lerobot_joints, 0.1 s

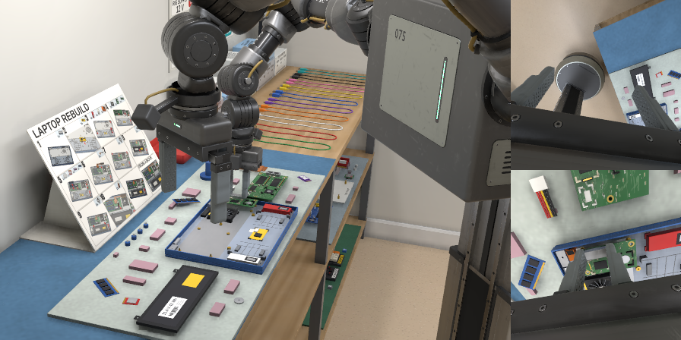R joints 54 90 -102 107 -44 -13 47, 242 -584 48, 0 0 -100, -82 58 0, 29. L joints 132 7 -137 100 -44 35 -160, 531 123 371, 0 0 -100, 34 -94 0, 110. Torso joints 841. Base. Camera 742 982 766, -31 -88 -37, -95 31 4
{"right_j1.pos": 54.4, "right_j2.pos": 90.1, "right_j3.pos": -102.1, "right_j4.pos": 107.2, "right_j5.pos": -43.6, "right_j6.pos": -12.7, "right_j7.pos": 46.8, "right_grip.pos": 26, "left_j1.pos": 132.2, "left_j2.pos": 6.6, "left_j3.pos": -136.9, "left_j4.pos": 100.0, "left_j5.pos": -43.5, "left_j6.pos": 35.0, "left_j7.pos": -159.8, "left_grip.pos": 100, "t1.pos": 840.8, "forward.pos": 0.0, "left.pos": 0.0, "turn_left.pos": 0.0}

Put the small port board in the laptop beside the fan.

{"right_j1.pos": 53.8, "right_j2.pos": 89.5, "right_j3.pos": -102.5, "right_j4.pos": 106.5, "right_j5.pos": -42.6, "right_j6.pos": -12.7, "right_j7.pos": 46.6, "right_grip.pos": 0, "left_j1.pos": 132.2, "left_j2.pos": 6.6, "left_j3.pos": -136.9, "left_j4.pos": 100.0, "left_j5.pos": -43.5, "left_j6.pos": 35.0, "left_j7.pos": -159.8, "left_grip.pos": 100, "t1.pos": 840.8, "forward.pos": 0.0, "left.pos": 0.0, "turn_left.pos": 0.0}
